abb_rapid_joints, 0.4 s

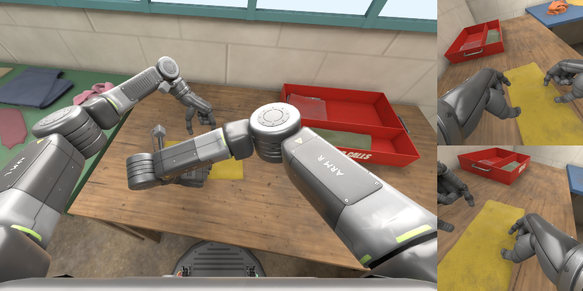R joints 78 -16 -109 83 -116 116 24, 380 70 829, 47 1 -88, -4 -100 -3, 25, tips 15 18 124, 15 73 125, 6 43 75, -9 41 66, -21 39 60. L joints 74 18 -75 51 115 -85 -53, 501 61 876, -42 -1 -91, -1 100 0, 39, tips 15 -9 125, 15 -84 126, 6 -43 74, -10 -40 66, -21 -39 60. Torso joints 289. Base. Head 0 52. Camera 89 2 1369, 58 0 -82, 0 -100 0
T_ROB_R: MoveAbsJ [78.0,-15.9,-108.5,82.6,-116.3,115.7,23.6], vmax, fine, tool0;
T_ROB_R: g_MoveTo 25.1;
T_ROB_R: Set_thumb [15.3,18.3,124.3];
T_ROB_R: Set_index [15.3,73.3,125.2];
T_ROB_R: Set_middle [6.0,43.5,74.7];
T_ROB_R: Set_ring [-9.5,40.6,65.9];
T_ROB_R: Set_little [-20.6,39.1,59.7];
T_ROB_L: MoveAbsJ [74.3,18.0,-74.7,50.9,114.6,-85.4,-52.9], vmax, fine, tool0;
T_ROB_L: g_MoveTo 39.3;
T_ROB_L: Set_thumb [14.7,-9.2,124.6];
T_ROB_L: Set_index [14.9,-83.8,125.6];
T_ROB_L: Set_middle [6.4,-43.3,74.0];
T_ROB_L: Set_ring [-9.6,-40.0,66.0];
T_ROB_L: Set_little [-21.0,-38.6,59.9];
Set_torso [289.2];
Set_base [0.0,0.0,0.0];
Set_head [0.1,52.0];

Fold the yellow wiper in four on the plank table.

T_ROB_R: MoveAbsJ [78.0,-15.3,-108.7,83.3,-116.4,115.7,23.8], vmax, fine, tool0;
T_ROB_R: g_MoveTo 16.1;
T_ROB_R: Set_thumb [15.3,25.0,124.3];
T_ROB_R: Set_index [15.4,67.0,125.2];
T_ROB_R: Set_middle [6.2,44.0,74.3];
T_ROB_R: Set_ring [-9.5,40.7,65.5];
T_ROB_R: Set_little [-20.8,39.1,59.7];
T_ROB_L: Set_thumb [14.7,-9.0,124.6];
T_ROB_L: Set_index [14.9,-83.6,125.6];
T_ROB_L: Set_middle [6.4,-42.7,73.5];
T_ROB_L: Set_ring [-9.6,-39.9,65.9];
T_ROB_L: Set_little [-20.8,-38.6,59.9];
Set_base [0.0,0.1,0.0];
